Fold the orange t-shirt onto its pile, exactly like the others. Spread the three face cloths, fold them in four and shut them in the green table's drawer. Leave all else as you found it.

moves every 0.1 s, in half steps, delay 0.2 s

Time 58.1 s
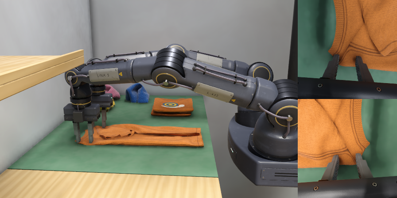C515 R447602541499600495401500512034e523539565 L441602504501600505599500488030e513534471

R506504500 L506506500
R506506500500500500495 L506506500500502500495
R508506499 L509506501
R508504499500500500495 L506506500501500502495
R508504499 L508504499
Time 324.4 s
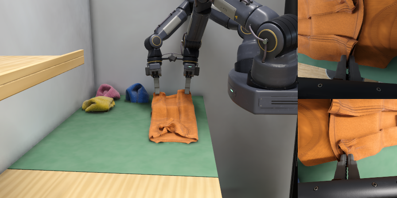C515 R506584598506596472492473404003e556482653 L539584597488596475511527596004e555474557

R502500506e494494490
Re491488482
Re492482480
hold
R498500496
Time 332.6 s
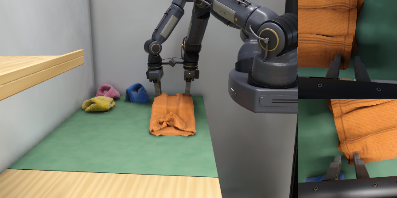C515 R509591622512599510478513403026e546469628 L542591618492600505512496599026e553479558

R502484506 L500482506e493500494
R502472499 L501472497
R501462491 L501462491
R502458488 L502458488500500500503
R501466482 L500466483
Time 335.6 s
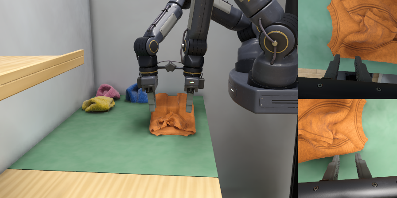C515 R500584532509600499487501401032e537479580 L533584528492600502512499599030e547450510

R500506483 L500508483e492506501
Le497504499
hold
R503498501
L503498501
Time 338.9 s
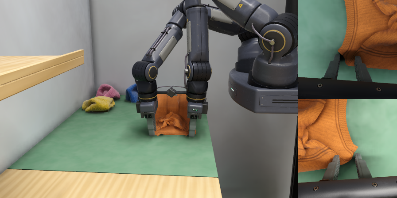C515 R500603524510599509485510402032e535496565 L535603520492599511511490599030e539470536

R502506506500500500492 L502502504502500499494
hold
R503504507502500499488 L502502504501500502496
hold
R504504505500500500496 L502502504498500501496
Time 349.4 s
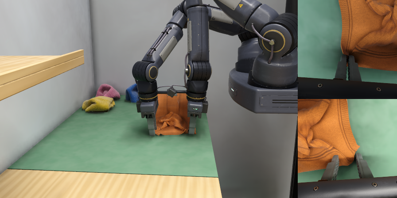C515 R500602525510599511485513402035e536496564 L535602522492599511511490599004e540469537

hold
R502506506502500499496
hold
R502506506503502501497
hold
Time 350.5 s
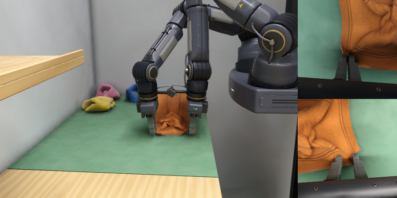C515 R500602526510599512485513402022e536496565 L535602522492599511511490599004e540469537

hold
hold
R504506505500500500494
R503506507
hold
hold
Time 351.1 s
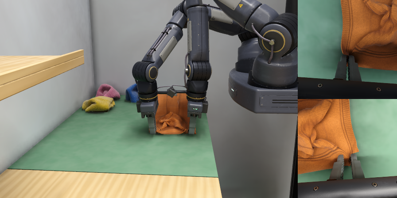C515 R500602526511599512485514402014e536496565 L535602522492599511511490599004e540469537

R503506503502500499496
R504506505500500500505
hold
R503506503500500500500
R503506503500500500504
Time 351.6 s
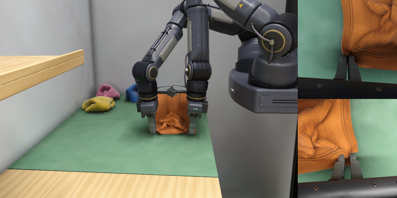C515 R500602527511599512485514402011e536496565 L535602522492599511511490599004e540469537

hold
R503508503500500500500
R503506501
R503506501500500500490
R503506503
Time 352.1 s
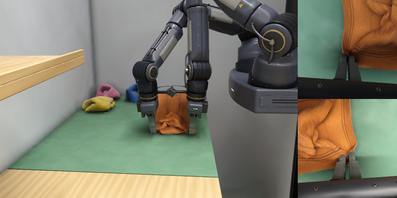C515 R500602527511599512484514402007e536496565 L535602522492599511511490599004e540469537

hold
hold
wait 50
R502480506 L502476506504500498500
R501452508 L502448510506502498500
R500432511500498500500 L502430514506502498500
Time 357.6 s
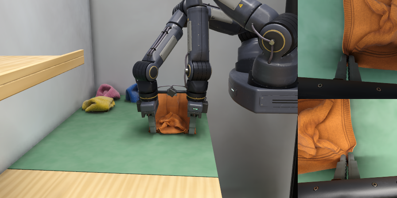C515 R500602527511599512484514402004e536496565 L535602522492599511511490599004e540469537

R501428513 L505430517
R502436514 L503440518
R503448518 L500450517501500502500
R502456521 L498454516
R502448527500502500500 L502448527498500501500
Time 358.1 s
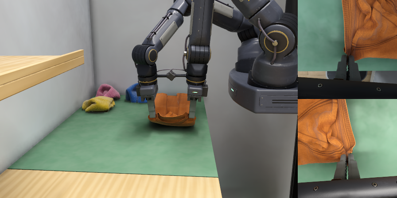C515 R500587530510599512485514402004e537484570 L535587526494599514512486598003e544451508

R505442535 L506442536496500500500
R506442541500502500500 L508442542
R504446546 L505446545497500499500
R504452548500502500500 L505454550496500500500
R506456552500504500500 L507458553494500500500
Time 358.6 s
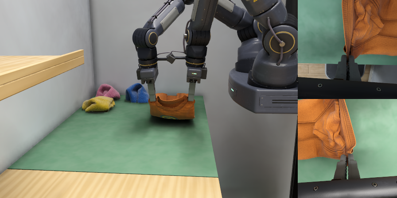C515 R501573538510599512484514402004e540473578 L535572533493599513512488599003e550446488

R506458558499504498500 L507460560494500500500e503496523
R508462562497504499500 L507462564494500500500e497500529
R505466567496504502500 L506466569492500501500e495502541
R506470569496504502500 L509472570492500501500e492504551
R508480568498504501500 L509482570492500501500e488508555
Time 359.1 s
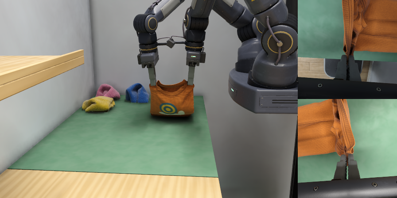C515 R502562552511599511482513403004e545463590 L536561547493599507512494599003e553444493

R507488566500504500500 L506490569493502503500
R505500567500504500500 L508500568494502502500
R506504569498504501500 L509506570494500500500
R509510570498504501500 L509512570494500500500
R509514570498504501500 L507516571494500502500
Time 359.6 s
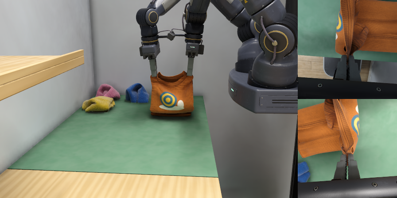C515 R503558570511599508478511403004e550456603 L538557566491600500512501599003e551446508

R507518566500504500500 L506518569494500502500
R507522564500504500500 L507520566494500500500
R507524564500504500500 L508522563494500500500
R507524564500504500500e503504524 L508526563494500502500e494542565
R506528558 L507530560494500502500
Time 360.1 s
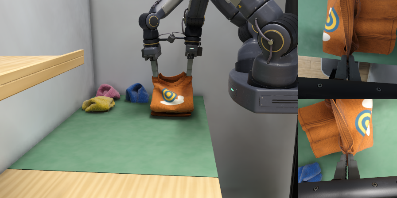C515 R505562588511599507475509404004e553456614 L539561584491599493512508599003e549454527

R507536553500502500500 L507536555494500500500
R506544552 L506542552494500500500
R505548550501502502500 L506548552494500502500
R507550549501502502500 L508552551494500502500
R509552548 L507552549494500502500
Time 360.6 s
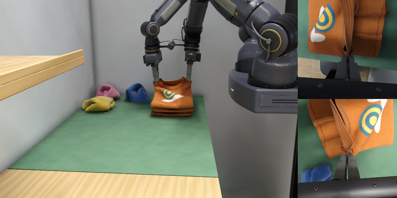C515 R506571604511599506472509404004e552459620 L541570600490599487512514598003e549466545

R507550545 L507550545494500502500
R506546541 L506548541496500502500
R505530524 L506530526498500501500
L503510507
R501498497
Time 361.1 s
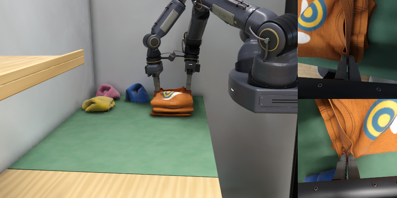C515 R507585617511599506472509404004e548466627 L542584613489598481511520597003e552482560

hold
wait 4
R501498497 L501498497
hold
hold
R503502503504498498500 L503502501504500498500
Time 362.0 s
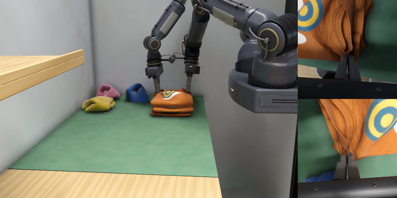C515 R507586618511599506472509405004e548467627 L542586615489598481512520597003e553484561

R503504507506496498500 L504506505507500497500
R501504508506496498500 L505508507510500498500
R502504510504498498510 L505506507513500499505
R503504507503498501505 L503506507517500500500
R502502506501500502511 L502504506519500499511
R502502504 L502502504518500497500
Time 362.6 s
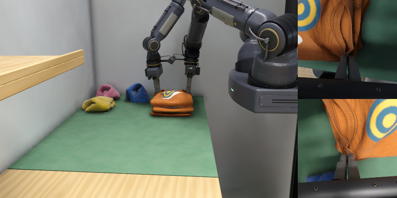C515 R507587620512599509474512404004e547467626 L543587616490599488512514598003e552483560

R502500504502500499508 L502500504514500497518
R504500505504498498500 L502498504508500499500
R504500505506496498511 L502498504503500501506
R502500506508496499500 L503498507
R501498508508496499500 L503500507
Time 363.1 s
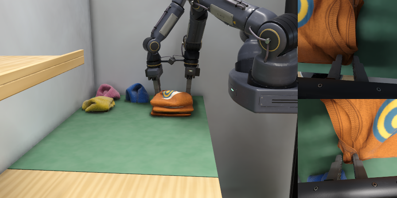C515 R508588621512599511475513404022e547468626 L543588618492600501512500599022e549481556

R505498511508496499500 L505500511
R504498516508498499500 L504498516
R506500519507500497500 L506498519
R505500524506500498500 L505500522e500522511
R505500522506500500500 L505500522
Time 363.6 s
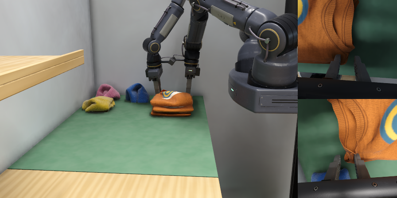C515 R508588625513598518478520405028e546468624 L543588621491600501512500599028e550482558

R503498518 L502498516
R503492507 L504492509
R503484503502500499504 L501484502500500500504
R501472497 L502472499
R500462496500500500507 L501462497502500499507
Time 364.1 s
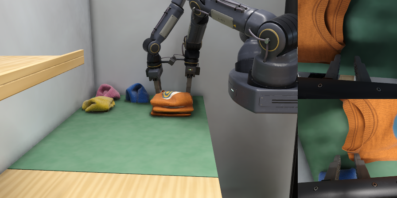C515 R509588630514597521478524405028e546468625 L544588626491600500512501599028e551486561

R502460495 L501460497
R501462493500500500510 L500460496500500500503
R499466481498500501500 L500468483
R498468464494498502506 L497470467500500500505
R498472442492498501500 L492474443
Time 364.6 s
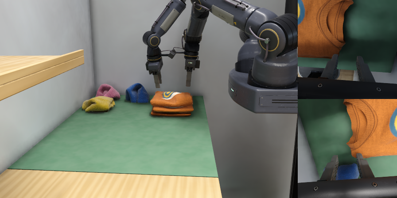C515 R509580629514597522478524405038e550463625 L544579626492600501512500599038e551481558

R497474428490498502504 L489474425500500500505
R496476420486498503500 L487476415
R497478417486496503503e502490484 L486476413e480456435
R497482430488496503500e500494483 L490482427e482466445
R496486448490498502500 L493488445e490476459
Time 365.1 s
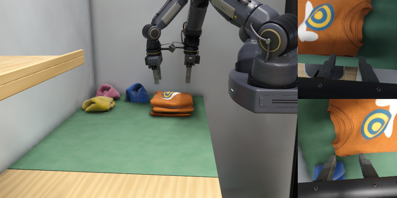C515 R507572614512598514480516403048e553458622 L541572611492600501512500599048e548468546

R500492472 L496494469e495488478
L500496489500500500503e497498493
hold
hold
hold
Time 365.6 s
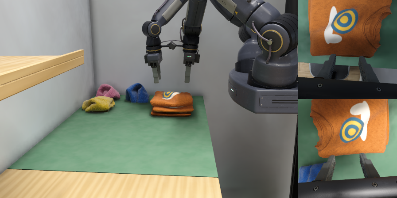C515 R507570603510599507481509402051e553457620 L539570599492600501512500599048e546463537

hold
R493496499500508500500 L500498496
R484494498500516500500 L497498493
R476492499498522501500 L495500489
R472492500498524501500 L495500487499500498503
R470490501498528501500 L494500485
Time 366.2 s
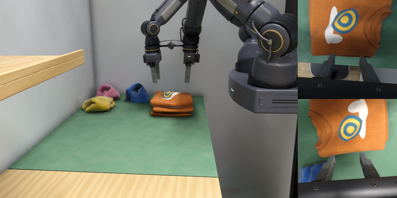C515 R505569603511599506476509403051e553458620 L539570599492600501512500599051e546462536

R470490501498530501500 L494498485499500498504
R468490500498532501500 L494500485
R468490500500532500500 L494500485
R470488499500532500500 L494500485501500497500
R471490499500532500500 L495500487
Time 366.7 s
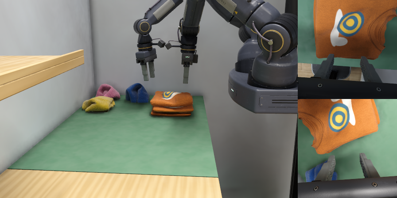C515 R496567604511599501451507413051e550461619 L537570595493600500512500599055e544462534

R473490498500532500500 L494500490
R476492499503530501500 L492500490500500500503
R480492497503530501500 L492502490
R481492497503532501500 L494504490
R483492496504532500500 L493508492
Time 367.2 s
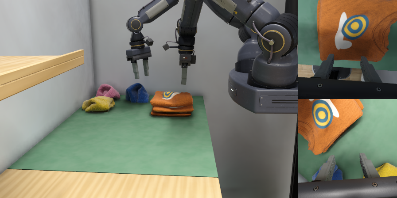C515 R489565604512599498428507431051e547464617 L535570593495600501512500599055e543462531

R483494496504534500503 L491510493
R483494496504534500500 L491512493
R483492496504534500504 L491514493
R483492496505534502500 L491516493
R485494495503534501500 L491514495
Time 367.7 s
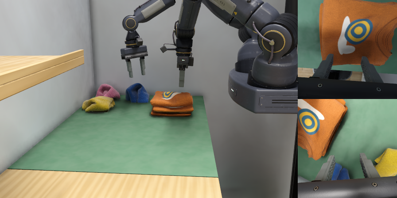C515 R483563603511599498410509456054e544465614 L532573591495600501512500599058e541463531

R485494495503534501500 L491514495
R487494494504532500504 L491516495500500500503
R489494494504530500500 L491516495
R490494496503528501500 L491514495
R491494495503524501500 L491512495
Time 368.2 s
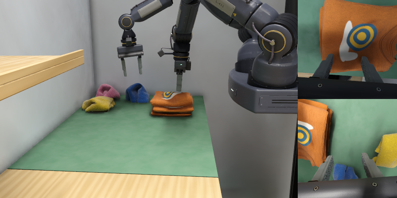C515 R479562602510600498401509487059e542467610 L529577590495600501512500599058e539466531

R492496497503520501500 L494510496
R494496496503518501500 L497508497
R495496498502514499500 L497506497
L499502498
R502500499500502500500
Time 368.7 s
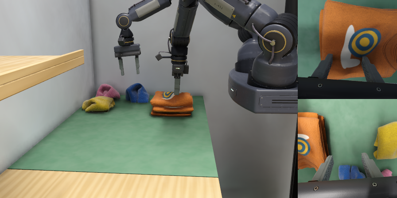C515 R476561602509600499401509509059e541468608 L527581589495600501512500599061e538468532

hold
hold
R501498497 L502500499
L501502497
L501504497
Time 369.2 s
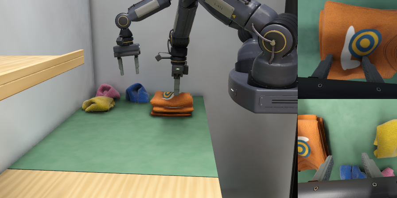C515 R476561602509600499401509512059e541469608 L527581589495600501512500599061e537469532

L502506499
L502506499500500500497
L502506499
L501506497
L501506497500500500496
